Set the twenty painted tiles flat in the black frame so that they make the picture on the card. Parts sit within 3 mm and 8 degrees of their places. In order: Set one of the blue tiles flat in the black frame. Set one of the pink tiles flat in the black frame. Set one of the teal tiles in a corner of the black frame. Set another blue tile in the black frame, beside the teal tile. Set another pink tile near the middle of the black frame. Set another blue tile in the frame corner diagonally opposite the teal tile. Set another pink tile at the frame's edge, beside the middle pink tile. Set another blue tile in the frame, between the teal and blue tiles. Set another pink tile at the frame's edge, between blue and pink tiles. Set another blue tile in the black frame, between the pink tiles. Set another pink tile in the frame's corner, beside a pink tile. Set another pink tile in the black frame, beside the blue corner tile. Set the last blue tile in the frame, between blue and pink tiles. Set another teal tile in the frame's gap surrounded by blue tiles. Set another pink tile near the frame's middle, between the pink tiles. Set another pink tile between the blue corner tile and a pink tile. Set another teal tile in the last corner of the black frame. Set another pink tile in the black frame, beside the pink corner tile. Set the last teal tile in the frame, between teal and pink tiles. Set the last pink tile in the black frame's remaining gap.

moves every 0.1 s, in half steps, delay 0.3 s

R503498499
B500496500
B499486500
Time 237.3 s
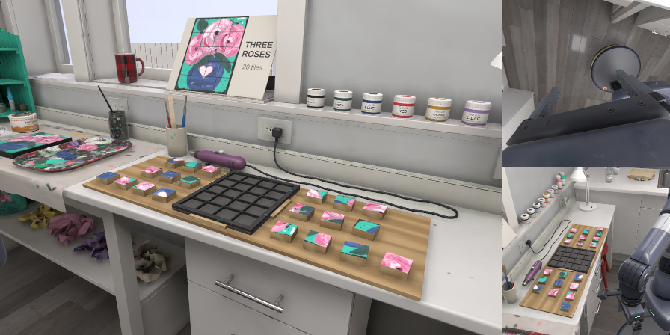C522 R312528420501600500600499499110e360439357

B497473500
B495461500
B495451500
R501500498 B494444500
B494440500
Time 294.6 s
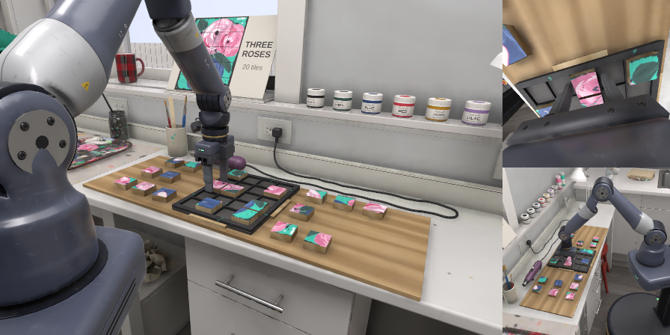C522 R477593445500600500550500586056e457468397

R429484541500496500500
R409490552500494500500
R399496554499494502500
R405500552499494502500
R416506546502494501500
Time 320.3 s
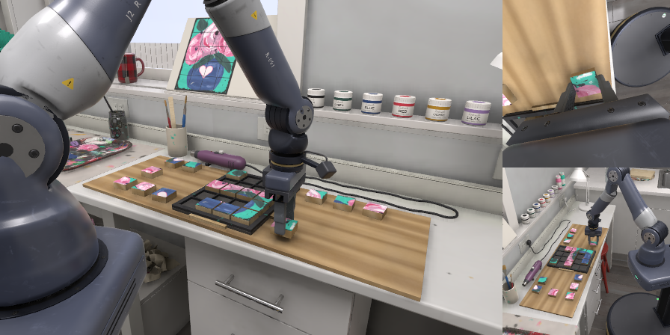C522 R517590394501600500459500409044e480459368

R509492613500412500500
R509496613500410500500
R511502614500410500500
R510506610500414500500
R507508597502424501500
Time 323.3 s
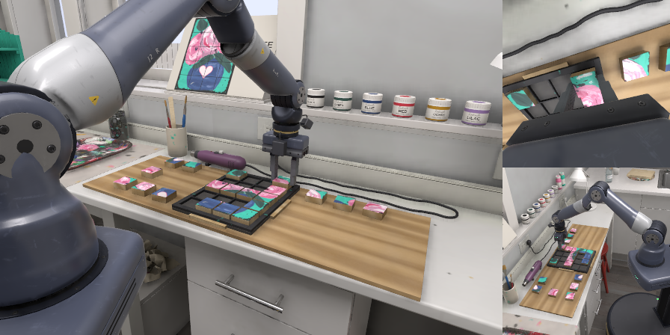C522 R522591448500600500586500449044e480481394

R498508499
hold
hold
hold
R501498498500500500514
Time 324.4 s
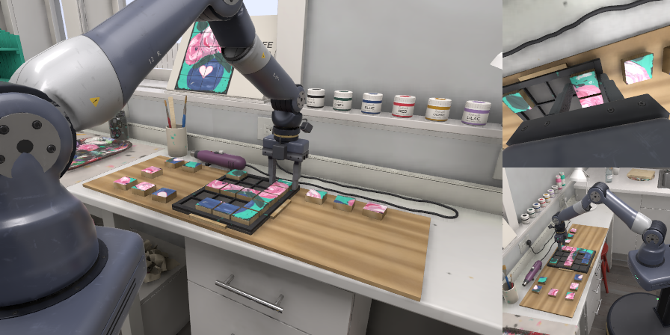C522 R522594448500600500586500450056e481483395

R525470483
R546480470
R564486460
R568496456501498498500
R559506461
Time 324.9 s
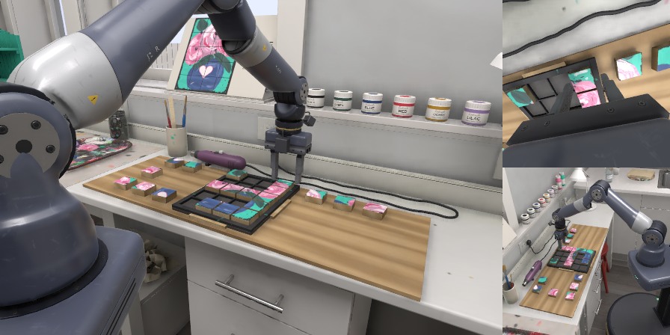C522 R524588446500600500586500450056e481480393

R543508471
R524506485
R510502493
R502500496498500499500
hold
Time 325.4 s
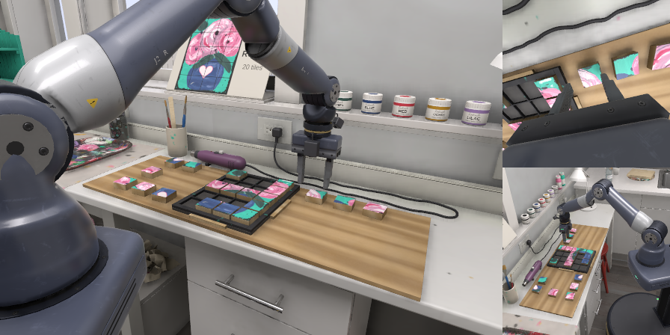C522 R541588436500600500587500451056e489483387

hold
hold
hold
R500512500
R500524500502500501500
R500528500
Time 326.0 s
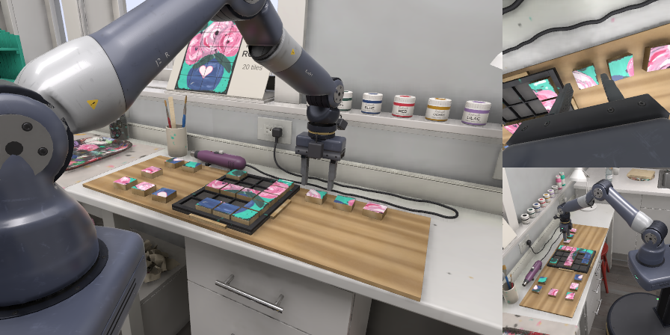C522 R542589436500600500587499451056e490483387

R501524498
R501516498
R498506499500500500460
R498500499500500500460
R498500499500500500460
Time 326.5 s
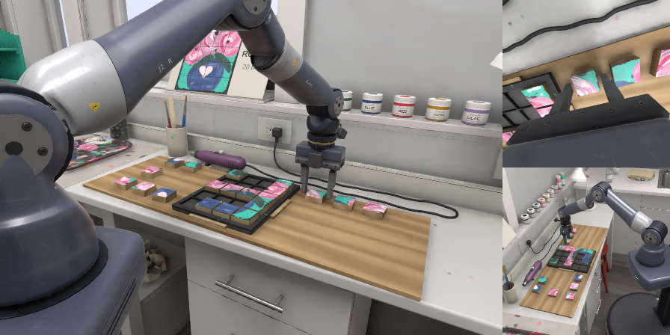C522 R542595436500600500587500451056e491487388

R500498500500500500460
R498496499500500500490
R499480497501500498490
R496462500501496498490
R481458509500480500500
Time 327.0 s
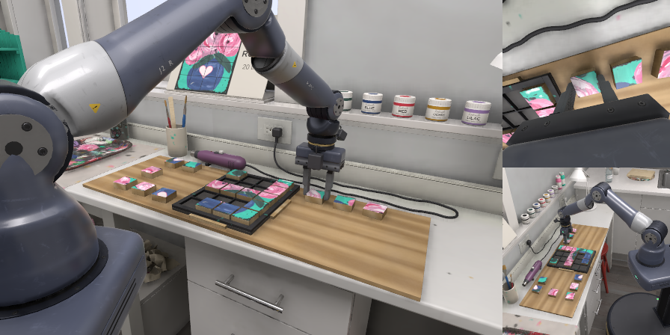C522 R542595436500600500587500451044e491487389

R460464522500458500500
R436474535498434499500
R419484545498416499500
R410492550500406500500
R412494551500406500500
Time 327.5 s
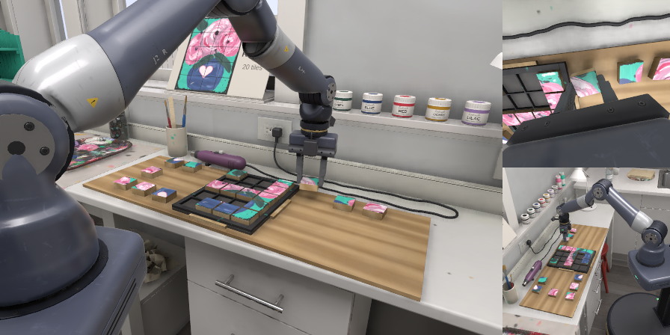C522 R534586441501600500598500479044e485480389

R413500549500408500500
R413506547500410500500
R424508543500420500500
R439508534500436500500
R462506520500460500500
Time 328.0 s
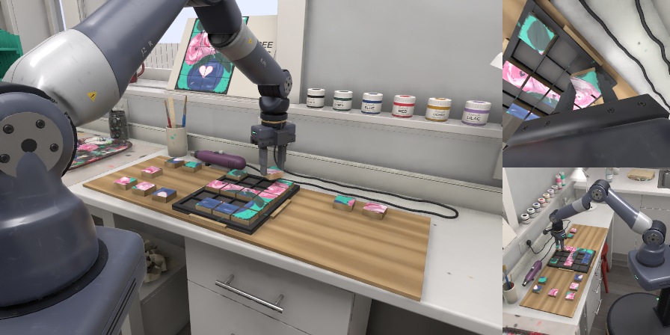C522 R510586455501600500578500563044e473477397

R481504509500478500500
R492508503
R497514501502498501500
R501514498
R501508498
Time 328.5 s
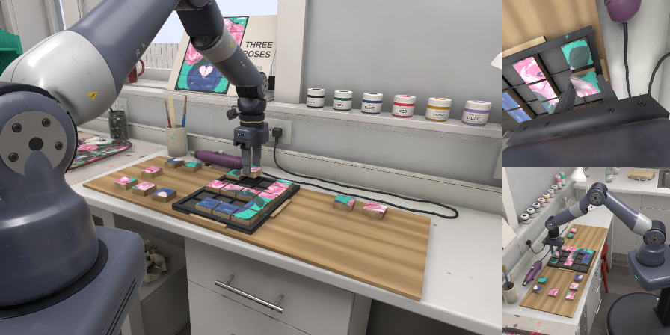C522 R500588460501600500551500586044e468478400

hold
hold
R499498497
hold
hold
hold
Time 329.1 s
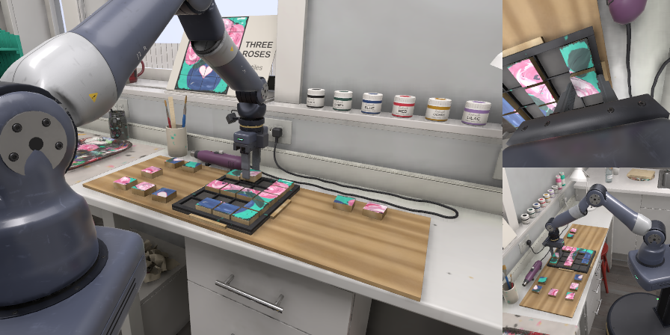C522 R500591460500600500551500586044e468480401

hold
R501500498
R501502498
R501506498
R501510498
R501510498
R500508500
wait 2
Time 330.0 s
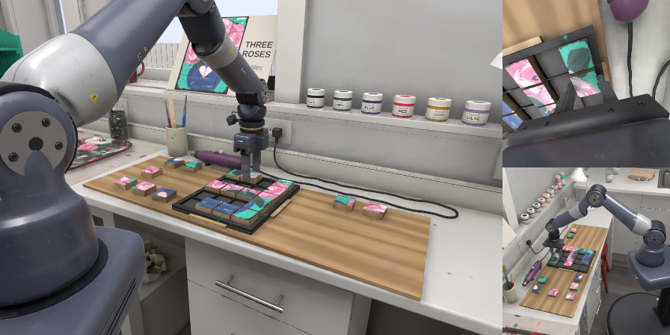C522 R500593460500600500551500586044e469481402

R499500497500500500515
R499500497500500500512
hold
hold
R500496500
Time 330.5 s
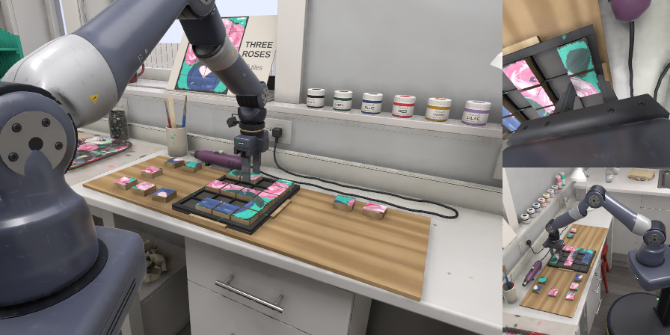C522 R500594460500600500551500586050e469482402

R500482500
R496468500
R476468509
R452476525
R424482543
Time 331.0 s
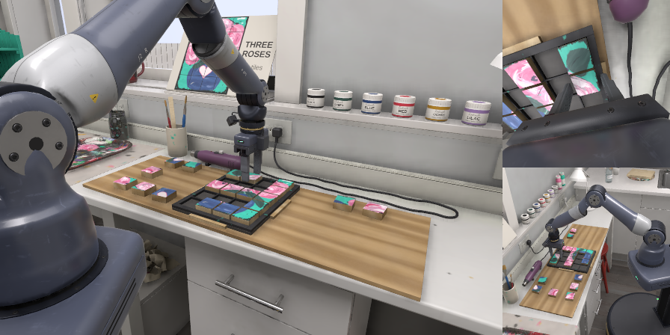C522 R501591461500600500551500586056e469481402

R402490553500502500500
R391494559
R393496559500502500500
R393498558499504502500
R393502559
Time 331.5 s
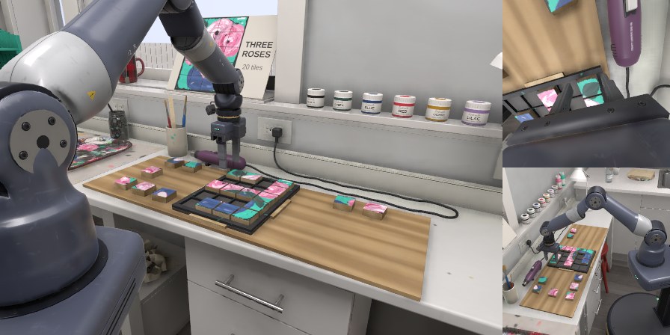C522 R482587471500600500552500586056e459479405

R394502560502502501500
R395504558
R408506549502502501500
R428508538
R454504525
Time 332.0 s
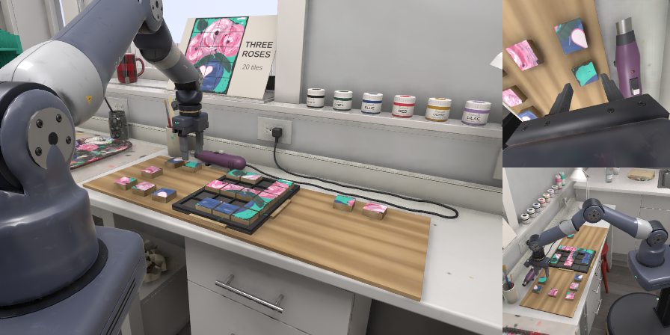C522 R452587488500600500554500584056e444487413

R477502512
R492500503
R498500499
hold
hold
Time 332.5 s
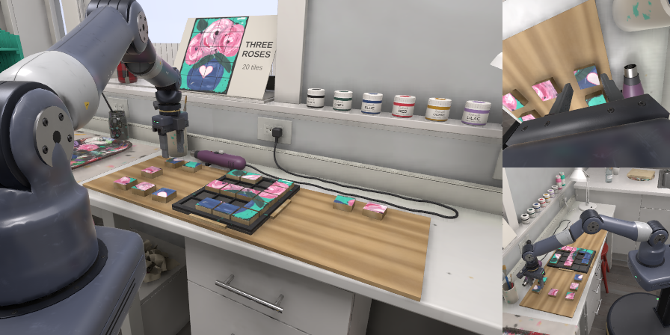C522 R438589496500600500554500584056e435497418

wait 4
R503496499
hold
R501498498
hold
R501500498
R503510499
R504522502500502500500
R502528501
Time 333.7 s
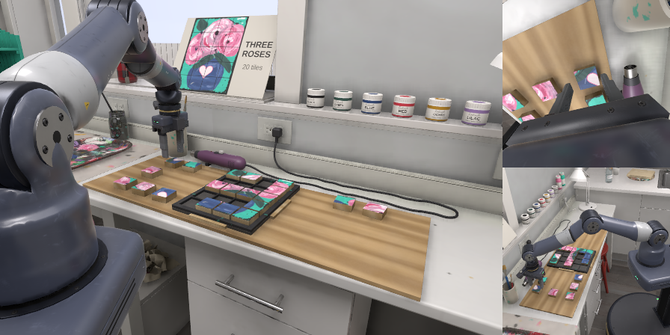C522 R438589497500600500554500584056e435497418

R501526498
R501518498
R501506498500500500460
R501500498500500500460
R501500498500500500460
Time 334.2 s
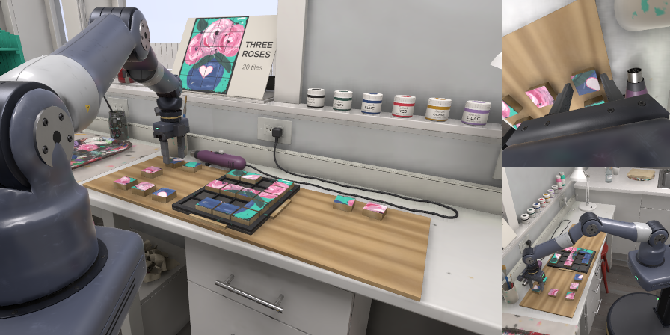C522 R439595497500600500555500583056e435501420

R501500498500500500490
R501496498500500500490
R501480498500500500490
R502462495500502500500
R512458477500512500500
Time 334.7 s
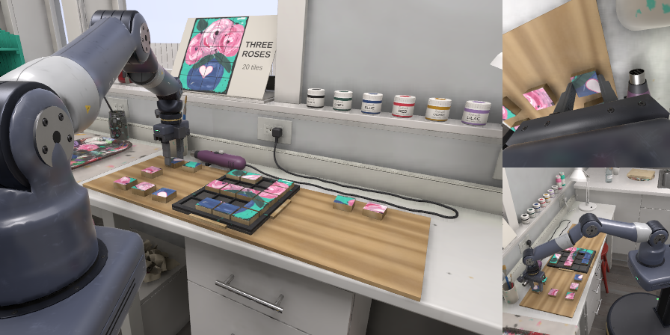C522 R439595497500600500555500583044e435502420

R528462456500528500500
R547472429500544500500
R558484410499556502500
R562490401499562502500
R563494399500564500500
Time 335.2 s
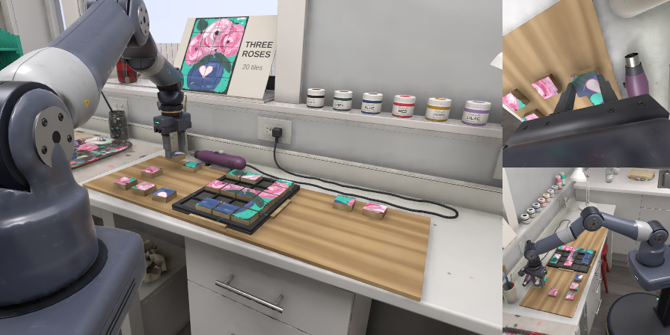C522 R442588492500600500564500577044e437491416

R564498400498562499500
R564498400498562499500
R562500401500562500500
R561502402500562500500
R563504403498562499500
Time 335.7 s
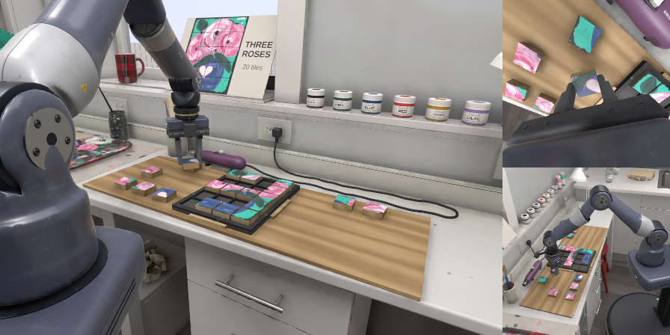C522 R460585463500600500597500524044e447468400

R561506402498560499500
R553508414500552500500
R543506434500542500500
R526504457500528500500
R513504475500514500500
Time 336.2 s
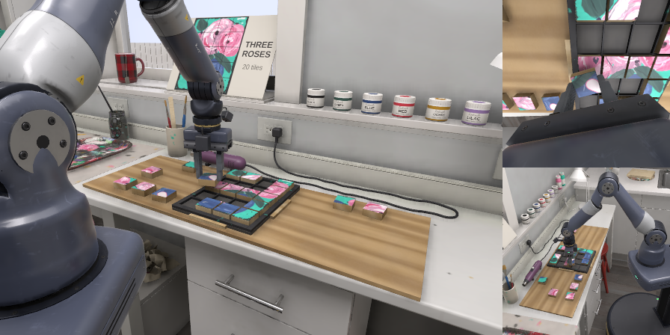C522 R476587436500600500594500466044e457460388

R505510489498506499500
R503516497
R500514500
R500508500
hold
